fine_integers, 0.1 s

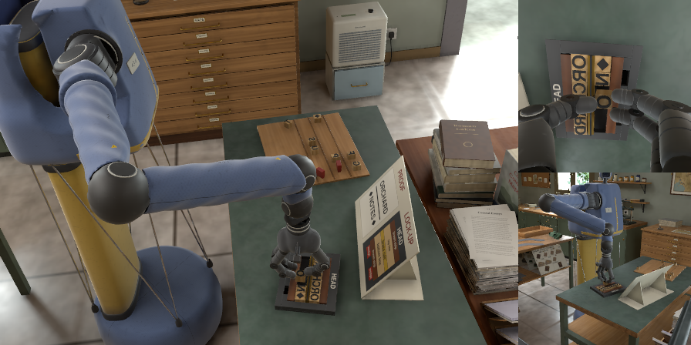R 615 -567 56, 0 0 -100, -98 18 0, 18, tips 0 -22 159, 15 19 160, -15 19 160. Camera 592 -1601 1289, -5 77 -64, 100 0 -7
61529,-56721,5582,20141,-24073,-20,1842,0,-2219,15877,1517,1867,16037,-1517,1878,16010

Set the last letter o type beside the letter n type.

61514,-56637,5309,20129,-24081,-16,360,0,-1952,15737,1517,1614,15916,-1517,1772,15999
